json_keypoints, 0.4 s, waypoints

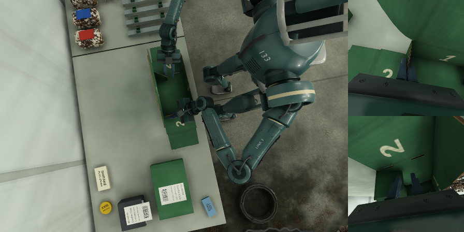R 462 -18 865, 6 64 -77, -100 8 0, 26. L 475 195 859, 70 7 -71, 10 -99 0, 2. Base. Camera 480 335 1822, -2 -14 -99, -99 11 0
{"right": {"points": [455.7, -95.4, 956.9, 485.3, -20.3, 865.1, 439.4, -16.6, 864.9]}, "left": {"points": [391.5, 186.5, 944.3, 476.6, 184.4, 859.0, 474.3, 206.4, 859.0]}, "base": [0.0, 0.0, 0.000]}

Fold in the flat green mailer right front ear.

{"right": {"points": [482.1, -153.1, 974.7, 484.2, -90.2, 872.0, 464.4, -92.8, 872.0]}, "left": {"points": [390.9, 186.5, 936.6, 476.0, 185.7, 851.4, 474.0, 205.6, 851.6]}, "base": [0.2, 0.1, 0.000]}
